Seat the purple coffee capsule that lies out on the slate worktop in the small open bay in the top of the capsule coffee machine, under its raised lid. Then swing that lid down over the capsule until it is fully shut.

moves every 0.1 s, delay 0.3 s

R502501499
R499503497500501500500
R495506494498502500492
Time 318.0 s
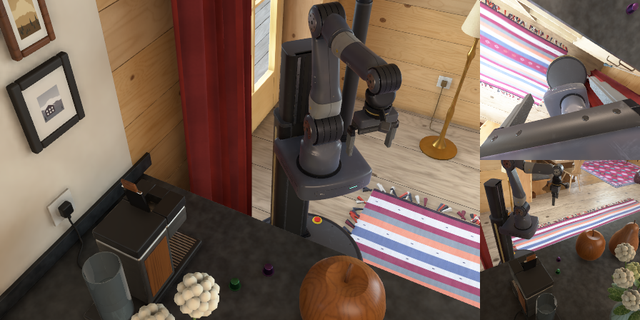C543 R589727504500600500404500471110e566669583

R487511489496503500500
R479517483494506501491
R472522478493508501500
R467525475491509501493
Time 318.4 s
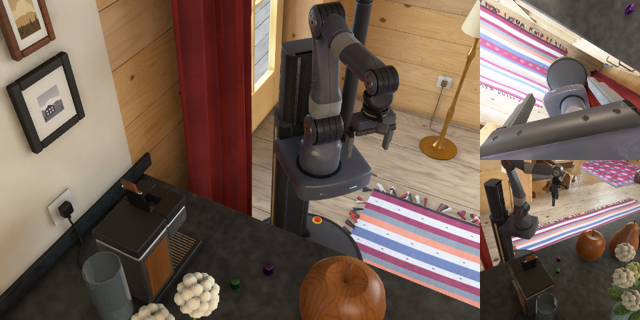C543 R587729503501600498404500473102e566669583

R464526473490509501500
R464527473490509501493
R464527472490510500500
R464526473490510500492
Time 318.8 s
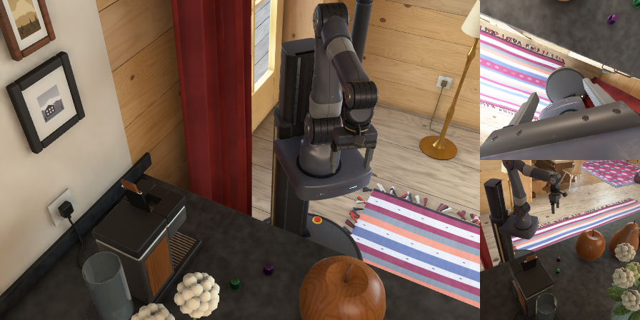C543 R573738493499599486401497485088e569669583

R463526473490510501500
R464526473490510502493
R464526473490510501500
R463526473490510501493
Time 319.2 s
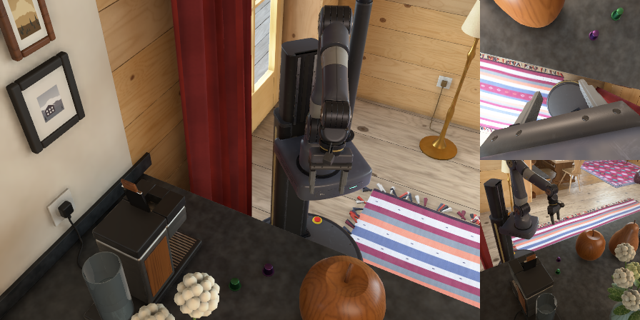C543 R556749482496596473400496500073e571668577

R463526473490510501500
R464526473490509501493
R464526473490509501500
R464527472490510501500
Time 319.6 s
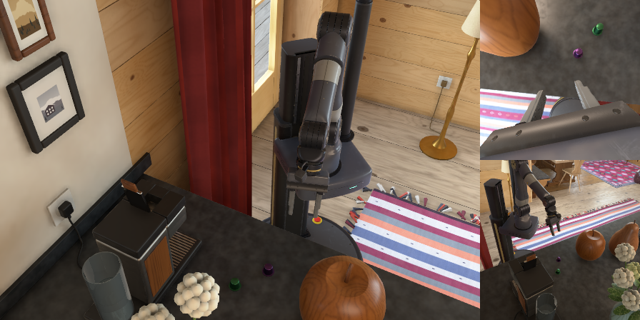C543 R540760470491591460401497515059e569668565

R470528474492508501500
R480530476495505501500
R490525480
R496518487
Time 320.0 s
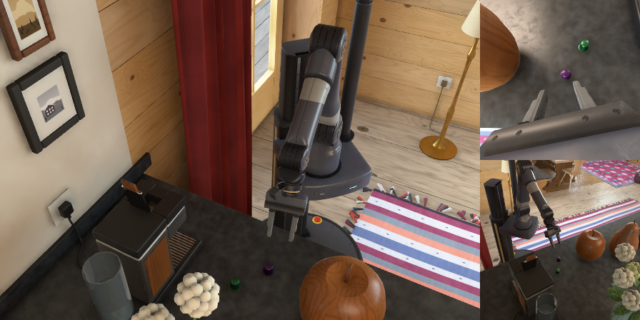C543 R522773457483584449405499530052e560671546

R500510493
hold
hold
hold
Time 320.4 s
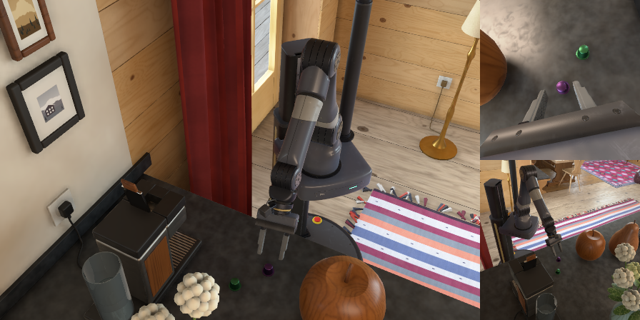C543 R519781452482583447405500532052e556674538

hold
R503501498
R504501497
R504501497
hold
R503501499
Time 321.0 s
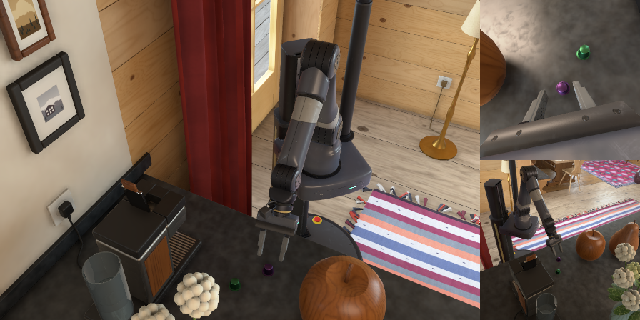C543 R519781451482583447405500532052e556675537

hold
R503501499500500500493
R502504499
R501508501500501500487
R500513500
R499518496500500500496
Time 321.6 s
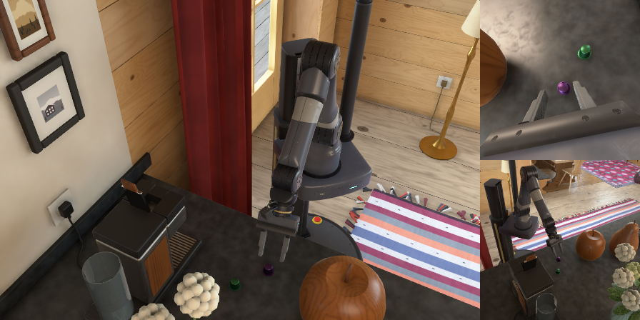C543 R519781451482583447405500532048e556675536

R499518494
R500513493
R501507494
hold
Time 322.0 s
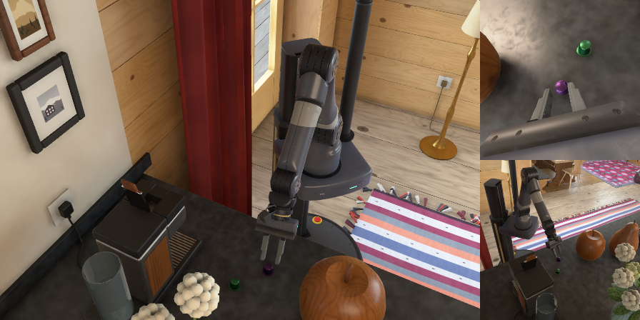C543 R518788451482583447405500532032e553677531

hold
hold
R503500499
R503500499500500500497
